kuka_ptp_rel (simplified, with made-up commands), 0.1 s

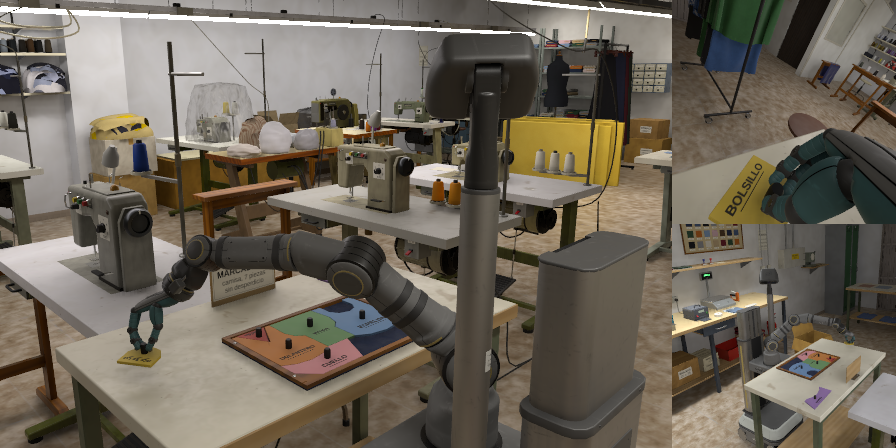R joints -52 41 -36 63 51 49 -14, 540 378 906, -16 29 -94, 88 48 0, 8, tips 12 28 105, 18 49 104, 3 48 102. Torso joints 391. Base. Camera -521 868 1428, 70 -67 -25, -69 -72 -1

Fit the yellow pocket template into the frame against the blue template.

PTP_REL {A1 -2.26, A2 -2.91, A3 -2.08, A4 5.07, A5 -1.74, A6 -2.57, A7 2.45}
GRIP(0.0)
